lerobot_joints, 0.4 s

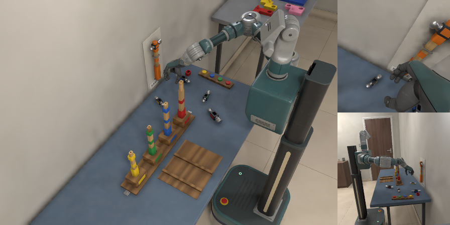R joints 88 45 -98 108 -129 58 -99, 580 -63 162, 1 21 -98, 100 0 1, 40, tips 15 20 124, 24 74 125, 7 74 125, -10 40 65, -22 39 59. Torso joints 616. Base. Camera -137 971 1304, 39 -54 -74, -83 -55 -4
{"j1.pos": 87.5, "j2.pos": 44.9, "j3.pos": -98.5, "j4.pos": 108.4, "j5.pos": -129.3, "j6.pos": 57.7, "j7.pos": -99.2, "grip.pos": 41, "thumb_x.pos": 15.2, "thumb_y.pos": 19.5, "thumb_z.pos": 124.4, "index_x.pos": 23.7, "index_y.pos": 74.3, "index_z.pos": 125.3, "middle_x.pos": 6.5, "middle_y.pos": 74.0, "middle_z.pos": 125.0, "ring_x.pos": -9.6, "ring_y.pos": 40.4, "ring_z.pos": 65.5, "little_x.pos": -21.7, "little_y.pos": 38.7, "little_z.pos": 59.3, "t1.pos": 615.7, "forward.pos": 0.0, "left.pos": 0.0, "turn_left.pos": 0.0}

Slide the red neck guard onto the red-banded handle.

{"j1.pos": 87.1, "j2.pos": 52.7, "j3.pos": -103.4, "j4.pos": 104.4, "j5.pos": -130.1, "j6.pos": 51.5, "j7.pos": -108.3, "grip.pos": 41, "thumb_x.pos": 15.2, "thumb_y.pos": 19.4, "thumb_z.pos": 124.4, "index_x.pos": 23.7, "index_y.pos": 73.7, "index_z.pos": 125.2, "middle_x.pos": 6.5, "middle_y.pos": 73.9, "middle_z.pos": 125.0, "ring_x.pos": -9.6, "ring_y.pos": 40.4, "ring_z.pos": 65.6, "little_x.pos": -21.5, "little_y.pos": 38.6, "little_z.pos": 59.3, "t1.pos": 613.4, "forward.pos": -0.1, "left.pos": 0.1, "turn_left.pos": 0.0}
